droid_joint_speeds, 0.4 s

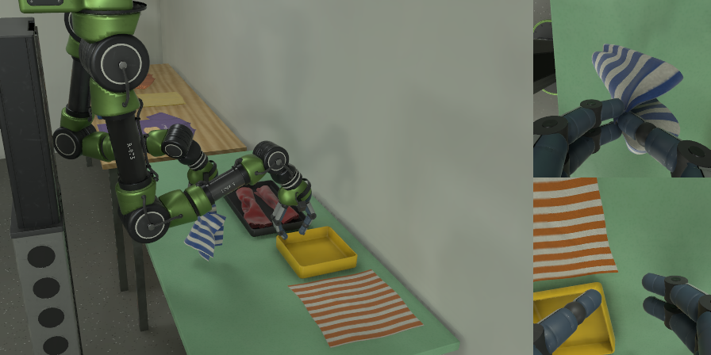R joints -8 0 112 -8 -72 -169, 521 -175 227, 0 0 -100, -100 6 0, 36, tips 0 -27 146, 12 26 147, -12 26 147. L joints -39 -22 127 -25 -73 -140, 334 74 196, 0 1 -100, 100 1 0, 0, tips 0 5 143, 12 -7 145, -12 -7 145. Torso joints 843. Base. Camera -25 -1399 1014, 32 85 -43, 94 -34 3

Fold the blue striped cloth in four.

[-0.01, 0.01, -0.01, -0.01, 0.00, 0.01, 0.71, 0.000, 0.000, 0.000, 0.000, 0.000, 0.000, 0.000, 0.000, 0.000, 0.01, 0.00, 0.00, 0.01, 0.01, -0.01, 1.00, 0.000, 0.000, 0.000, 0.000, 0.000, 0.000, 0.000, 0.000, 0.000, 0.000, 0.014, -0.142, -0.005]
